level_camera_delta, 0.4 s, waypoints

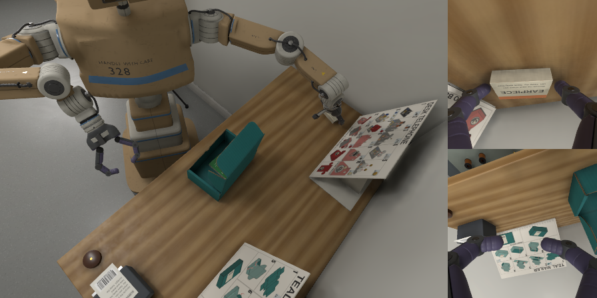R -237 750 316, 51 67 -54, 83 -22 52, 44, tips 0 -31 130, 0 30 131. L 565 897 673, 48 83 28, -51 0 86, 85, tips 0 51 146, 0 -51 147. Base. Camera 1755, 7 88 47, 100 -8 0

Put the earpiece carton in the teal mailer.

R500500500500500500501t500500500i500500500 L500501501500502499490t500499500i500510500 B500500500
